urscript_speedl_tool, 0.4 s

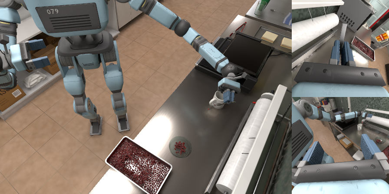R -398 491 585, 90 7 43, 43 5 -90, 94. L 401 766 553, -21 17 -96, -95 -28 16, 9. Camera 1023, 0 80 60, 100 0 0

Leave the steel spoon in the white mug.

speedl(in_tool([0.000, 0.000, 0.000, 0.00, 0.00, 0.00]), a=5) # right
rq_move(0) # right
speedl(in_tool([-0.054, -0.067, -0.205, 0.52, 0.19, 0.37]), a=5) # left
rq_move(255) # left
